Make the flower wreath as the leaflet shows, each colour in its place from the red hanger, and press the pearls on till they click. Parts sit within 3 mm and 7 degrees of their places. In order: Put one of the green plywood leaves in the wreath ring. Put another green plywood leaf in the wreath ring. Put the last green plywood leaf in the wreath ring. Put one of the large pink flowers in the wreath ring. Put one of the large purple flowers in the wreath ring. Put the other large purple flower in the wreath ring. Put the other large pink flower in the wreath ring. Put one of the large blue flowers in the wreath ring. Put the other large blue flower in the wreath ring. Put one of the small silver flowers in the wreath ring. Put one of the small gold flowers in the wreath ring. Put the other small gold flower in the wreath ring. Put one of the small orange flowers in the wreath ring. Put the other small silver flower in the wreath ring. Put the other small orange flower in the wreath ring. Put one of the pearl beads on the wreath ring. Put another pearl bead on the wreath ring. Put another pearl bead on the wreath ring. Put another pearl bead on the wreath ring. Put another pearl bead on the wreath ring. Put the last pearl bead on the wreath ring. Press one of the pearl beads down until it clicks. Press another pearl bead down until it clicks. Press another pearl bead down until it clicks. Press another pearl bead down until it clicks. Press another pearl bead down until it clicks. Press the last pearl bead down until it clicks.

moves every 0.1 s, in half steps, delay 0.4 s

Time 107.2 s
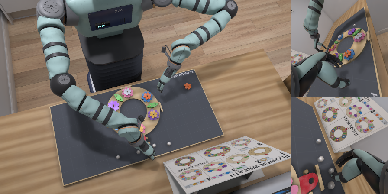C565 R520767308500600500574500432025t513521604i520558605m506559606e440700356 L543759388500600500547500588045t513490604i521432605m506432605e607701458

L557532511500488500500
L524538506499492498500
L507524502
hold
hold
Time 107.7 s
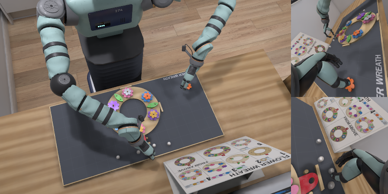C565 R520767308500600500574500432025t513521604i520558605m506559606e440700356 L570762392499600500535500594045t513490604i521432605m506432605e607686473

L497496503
L497500503
L497512503
L499524502
L498522501
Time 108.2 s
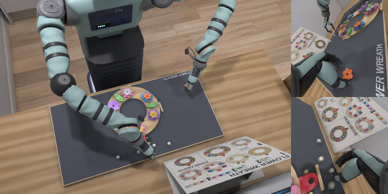C565 R520767308500600500574500432025t513521604i520558605m506559606e440700356 L573767392500600500532500595045t513490604i521432605m506432605e607688474

L496514501
hold
hold
hold
L498498501t500495500i499505500m500505500
